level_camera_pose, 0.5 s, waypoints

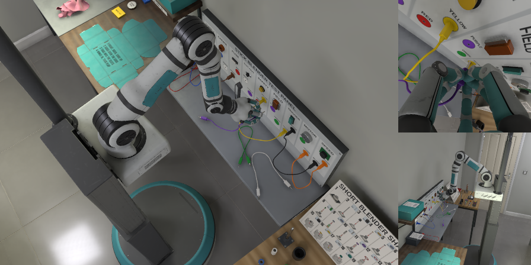R 141 1452 819, 71 68 15, 33 -14 -93, 6, tips 0 -10 141, 6 -2 139, 6 8 140, -3 13 143, -11 -9 143. Base. Camera 1692, -6 89 45, 100 7 0
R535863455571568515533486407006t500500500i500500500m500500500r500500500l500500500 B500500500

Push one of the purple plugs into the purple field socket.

R541870458571569517536485408000t500513490i483506486m488483484r510476481l523515481
